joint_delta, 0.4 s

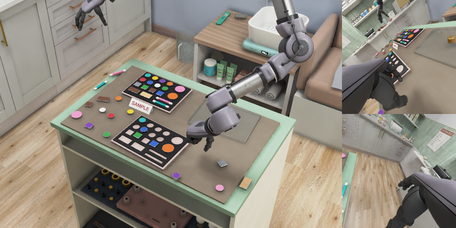R joints 10 9 89 9 -62 0, 544 -327 210, 0 0 -100, 100 0 0, 96, tips 15 -12 123, 26 105 124, 5 106 125, -16 106 122, -40 102 103. L joints -19 38 86 79 -56 -82, 283 417 82, 1 0 -100, -50 87 0, 21, tips 15 -21 124, 23 -71 125, 5 -43 74, -11 -40 66, -27 -37 59. Torso joints 693. Base. Camera 725 1492 1222, -22 -73 -65, -96 29 0

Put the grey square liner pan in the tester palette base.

R500500500499500500500 L482543389618476305499t500500500i500501500m500500500r500500500l500500500 B500500500
